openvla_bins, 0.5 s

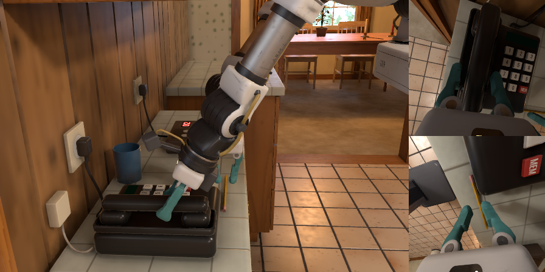R 46 90 832, 2 94 34, -100 -1 9, 17. L -62 117 664, -50 80 34, 9 -34 93, 52. Camera 1198, -2 -94 -34

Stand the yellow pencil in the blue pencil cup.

128 154 138 128 128 128 58 149 92 93 127 131 120 255
